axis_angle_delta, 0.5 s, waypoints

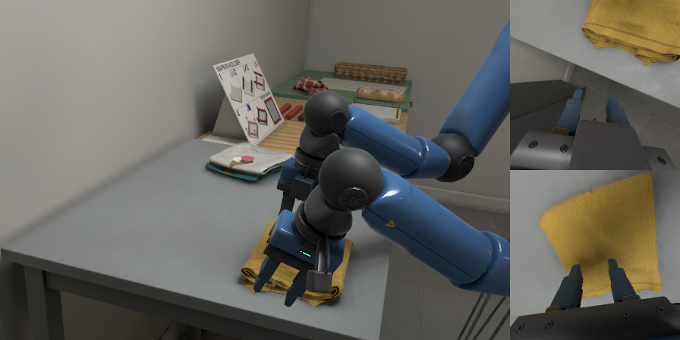R 469 123 77, 14 0 -99, -99 9 -14, 41. L 452 319 76, 40 -19 -90, -91 -18 -36, 39. Base. Camera 314 917 480, 27 -90 -34, -95 -31 6

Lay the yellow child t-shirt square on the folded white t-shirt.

right position: 2.7 0.8 -0.1; rotation: -0.13 0.11 0.99 25.4; gripper: 4.8
left position: -3.0 -1.4 -0.1; rotation: -0.23 0.26 0.94 22.1; gripper: 4.8
base: 0.0 0.0 0.0
